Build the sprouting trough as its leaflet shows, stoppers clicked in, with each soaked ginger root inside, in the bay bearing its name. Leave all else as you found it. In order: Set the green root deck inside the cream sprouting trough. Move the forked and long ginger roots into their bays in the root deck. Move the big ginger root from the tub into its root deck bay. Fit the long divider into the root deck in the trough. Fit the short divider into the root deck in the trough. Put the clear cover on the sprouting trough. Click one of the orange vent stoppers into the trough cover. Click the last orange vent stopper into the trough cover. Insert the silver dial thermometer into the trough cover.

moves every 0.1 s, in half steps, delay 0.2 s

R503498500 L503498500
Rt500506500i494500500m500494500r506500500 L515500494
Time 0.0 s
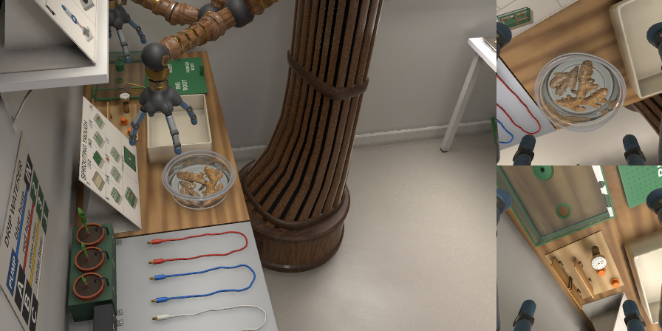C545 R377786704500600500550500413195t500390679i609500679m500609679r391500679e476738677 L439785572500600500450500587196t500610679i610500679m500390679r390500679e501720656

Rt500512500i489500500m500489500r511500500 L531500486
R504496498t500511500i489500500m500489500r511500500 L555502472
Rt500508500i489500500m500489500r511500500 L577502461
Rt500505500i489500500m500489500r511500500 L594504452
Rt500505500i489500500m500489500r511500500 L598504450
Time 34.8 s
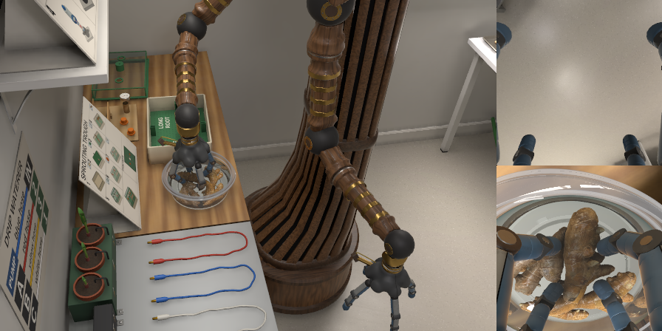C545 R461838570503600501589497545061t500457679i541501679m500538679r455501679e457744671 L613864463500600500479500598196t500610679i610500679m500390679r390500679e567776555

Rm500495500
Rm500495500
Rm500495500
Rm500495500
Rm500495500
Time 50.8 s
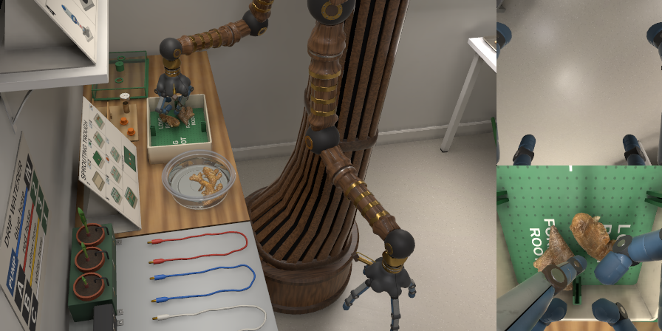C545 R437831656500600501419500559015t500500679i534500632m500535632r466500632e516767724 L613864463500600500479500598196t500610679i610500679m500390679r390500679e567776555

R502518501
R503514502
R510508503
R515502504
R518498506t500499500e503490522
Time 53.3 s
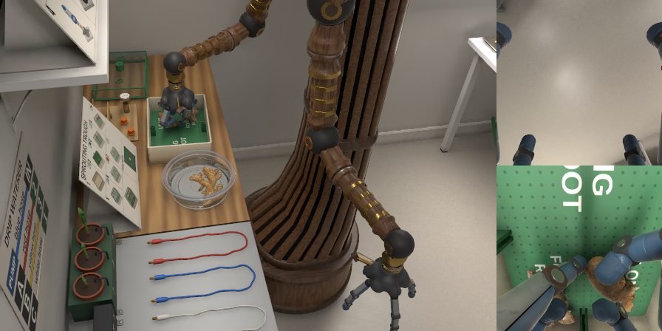C545 R441837646500600500419500559015t500500679i534500632m500535632r466500632e513767721 L613864463500600500479500598196t500610679i610500679m500390679r390500679e567776555

R496498502
R504490501
R512480502
R509470505
R503460510
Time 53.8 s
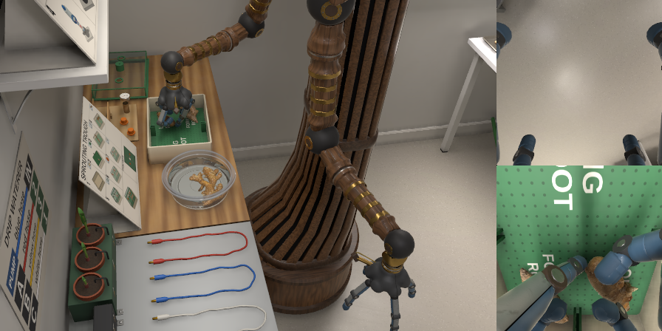C545 R440836646500600500419500559015t500500679i534500632m500535632r466500632e513767721 L613864463500600500479500598196t500610679i610500679m500390679r390500679e567776555

R497446513
R493436512
R494440511
R495450509
R497464508
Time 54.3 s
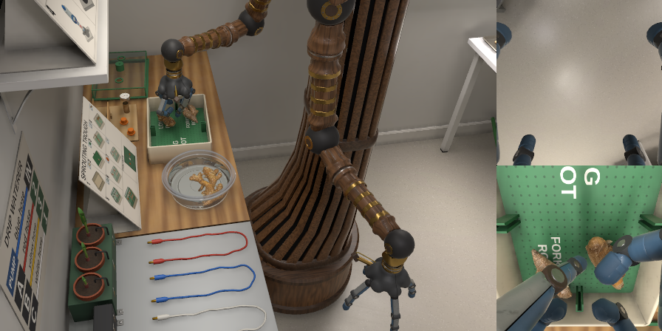C545 R439822649499600500419500559015t500500679i534500632m500535632r466500632e511766723 L613864463500600500479500598196t500610679i610500679m500390679r390500679e567776555

R499478504
R500488503
hold
hold
hold
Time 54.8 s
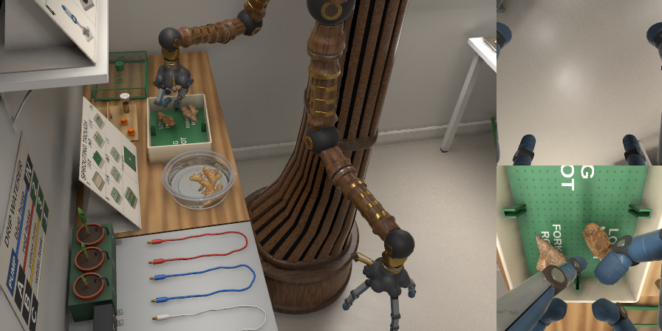C545 R439815650500600500419500559015t500500679i534500632m500535632r466500632e510766723 L613864463500600500479500598196t500610679i610500679m500390679r390500679e567776555

Rt500494503i501500505m500501505r498500505
Rt500474509i512500525m500511525r488500525
Rt500435511i540500544m500540544r460500544
Rt500411501i559500539m500559539r441500539
Rt500427492i556500519m500556519r444500519
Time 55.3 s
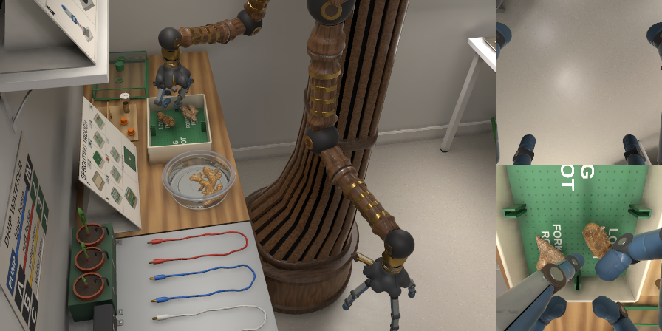C545 R439815650500600500419500559027t500491683i537500642m500537642r463500642e510766723 L613864463500600500479500598196t500610679i610500679m500390679r390500679e567776555

hold
Rt500482493i515499499m500514499r486500499
Rt500491496i509499498m500509498r491500498
Rm500506499r494500499
Ri503500499
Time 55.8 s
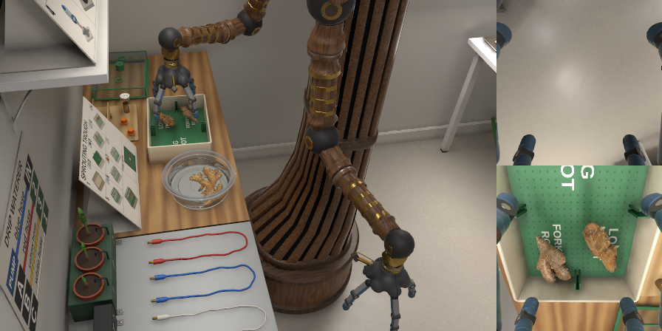C545 R439815650500600500419500559189t500395681i604500680m500604680r396500680e510766723 L613864463500600500479500598196t500610679i610500679m500390679r390500679e567776555

hold
R505498494500494500500t500511500i494500500m500493500r507500500
R512496479500480500500t500513500i488500500m500488500r512500500
R519494464500470500500t500511500i488500500m500488500r512500500
R521494458500466500500t500506500i489500500m500489500r511500500
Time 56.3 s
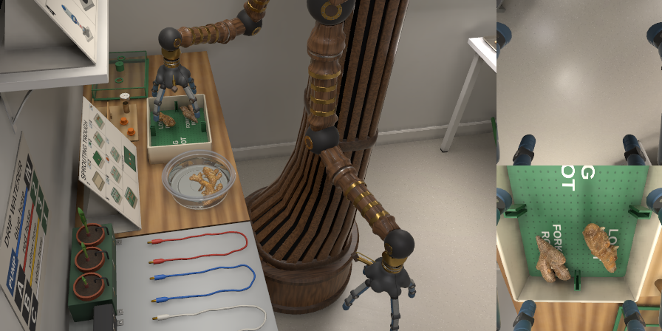C545 R439815649500600500418500558195t500393679i608500679m500608679r392500679e510766723 L613864463500600500479500598196t500610679i610500679m500390679r390500679e567776555

R522494456500464500500t500505500i488500500m500489500r511500500
R522494456498462499500t500504500i488500500m500489500r511500500
R522494456498462499500t500506500i488500500m500489500r511500500
R522494456499464502500t500507500i488500500m500489500r511500500
R522494456499464502500t500508500i488500500m500488500r512500500
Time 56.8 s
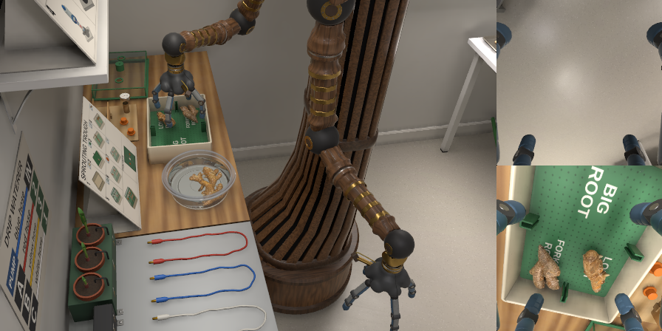C545 R444814637500600500404500528161t500408679i587500679m500588679r412500679e502764721 L613864463500600500479500598196t500610679i610500679m500390679r390500679e567776555

R522492456498464499500t500508500i489500500m500488500r512500500
R522494456498464499500t500509500i495500500m500495500r505500500
R522496456500464500500t500509500i496500500m500495500r505500500
R521494458500464500500t500509500
R522494456497462500500t500498500i497500500
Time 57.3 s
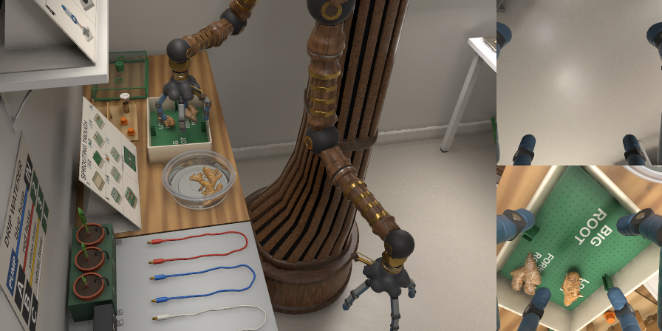C545 R450812623500600500401500489131t500422679i571500679m500572679r428500679e491762716 L613864463500600500479500598196t500610679i610500679m500390679r390500679e567776555

R522494456497462500500t500502499i492500499m500492499r508500499
R522494459500464500500t500504500i499500500m500499500r501500500
R524496457498464499500t500505500i502500500
R522496456498464499500t500504500
R521496458499464502500
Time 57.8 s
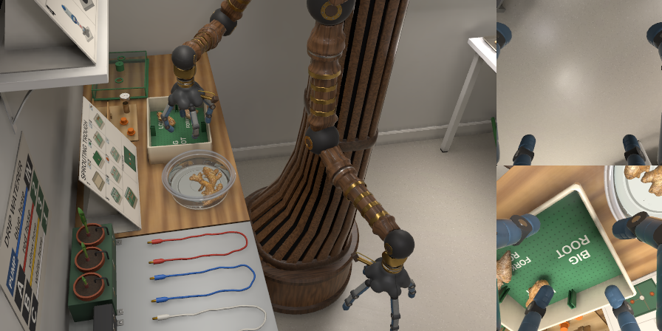C545 R456811611500600501411500455118t500429679i566500679m500566679r434500679e482759709 L613864463500600500479500598196t500610679i610500679m500390679r390500679e567776555

R522496456497462500500e461482472
R522496456498462499500
R521496458500464500500
R522498456497464500500
R522498456497464500500
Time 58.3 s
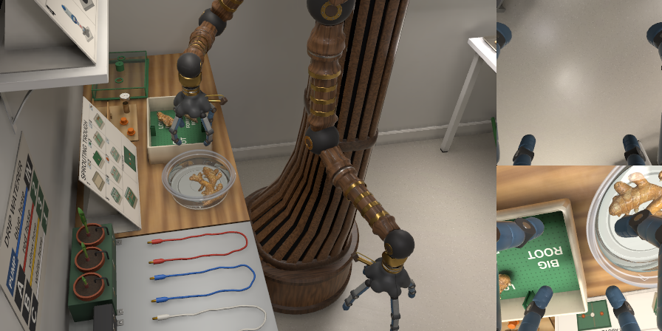C545 R461810598500600501433501426117t500431679i569500679m500568679r432500679e471755699 L613864463500600500479500598196t500610679i610500679m500390679r390500679e567776555

R524498457498464499500
R524500457498464499500
R521500458499464502500
R521502458499462502500
R521504458497462500500e472476458
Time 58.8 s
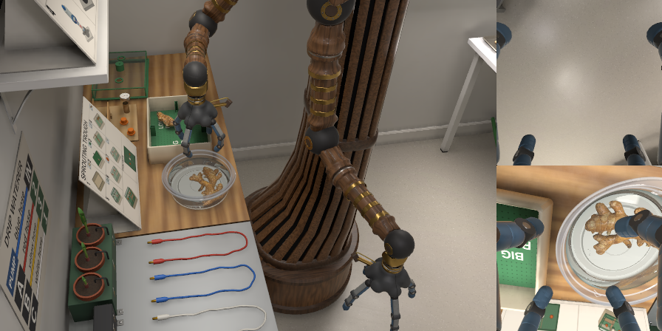C545 R467810587501600501459501409117t500431679i569500679m500568679r432500679e465751690 L613864463500600500479500598196t500610679i610500679m500390679r390500679e567776555

R521508458498464499500
R517512465498468499500
R513516477497474500500
R507512491497484500500
R504504498
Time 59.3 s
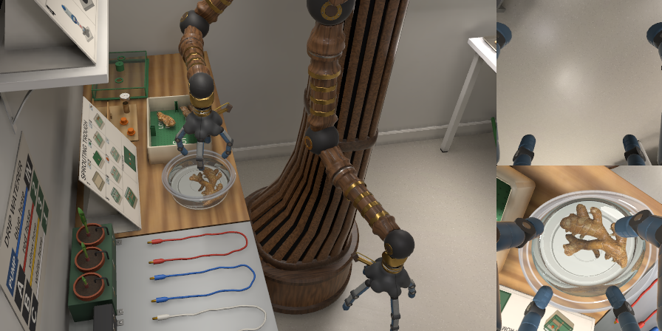C545 R472813574500600501495501400117t500431679i569500679m500568679r432500679e458745676 L613865463500600500479500598196t500610679i610500679m500390679r390500679e567776555

hold
hold
R494510495500498500500t500497500i503500500m500503500r497500500
R484524488499494502500t500496500i504500500m500505500r495500500
R475536480499490502500
